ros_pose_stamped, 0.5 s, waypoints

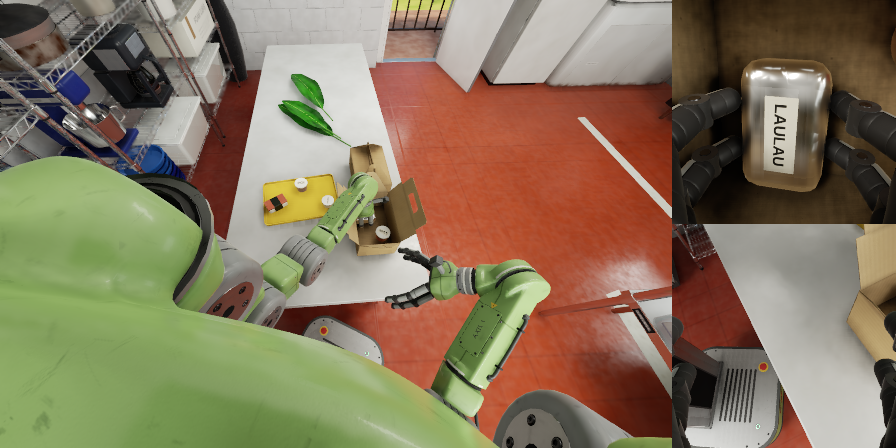R 322 -54 229, -10 77 -64, 99 7 -7, 126, tips 18 -74 147, 18 74 147, -18 74 147, -18 -74 147. L 586 129 33, 23 -5 -97, -85 -50 -18, 57, tips 18 37 147, 18 -36 146, -18 -36 146, -18 37 146. Base. Camera 92 28 832, 44 21 -87, 43 -90 0
right_pose: {position: {x: 0.3216, y: -0.0543, z: 0.2286}, orientation: {x: -0.629, y: -0.650, z: -0.266, w: 0.334}}
right_gripper: {position: 0.1261}
right_thumb: {thumb_x: 0.0184, thumb_y: -0.0738, thumb_z: 0.1467}
right_index: {index_x: 0.0184, index_y: 0.0736, index_z: 0.1467}
right_middle: {middle_x: -0.0184, middle_y: 0.0736, middle_z: 0.1467}
right_ring: {ring_x: -0.0184, ring_y: -0.0736, ring_z: 0.1467}
left_pose: {position: {x: 0.5863, y: 0.1293, z: 0.0329}, orientation: {x: -0.858, y: 0.499, z: -0.114, w: 0.037}}
left_gripper: {position: 0.0569}
left_thumb: {thumb_x: 0.0185, thumb_y: 0.0367, thumb_z: 0.1465}
left_index: {index_x: 0.0184, index_y: -0.0362, index_z: 0.1465}
left_middle: {middle_x: -0.0184, middle_y: -0.0360, middle_z: 0.1464}
left_ring: {ring_x: -0.0184, ring_y: 0.0367, ring_z: 0.1463}
base: {forward: 0.0000, left: 0.0000, turn_left: 0.000}

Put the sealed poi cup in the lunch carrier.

right_pose: {position: {x: 0.3219, y: -0.0541, z: 0.2285}, orientation: {x: -0.629, y: -0.650, z: -0.266, w: 0.333}}
left_pose: {position: {x: 0.5864, y: 0.1288, z: 0.0330}, orientation: {x: -0.858, y: 0.499, z: -0.114, w: 0.037}}
left_gripper: {position: 0.0683}
left_thumb: {thumb_x: 0.0185, thumb_y: 0.0421, thumb_z: 0.1465}
left_index: {index_x: 0.0184, index_y: -0.0427, index_z: 0.1465}
left_middle: {middle_x: -0.0184, middle_y: -0.0425, middle_z: 0.1464}
left_ring: {ring_x: -0.0184, ring_y: 0.0420, ring_z: 0.1463}
base: {forward: 0.0000, left: -0.0002, turn_left: 0.000}
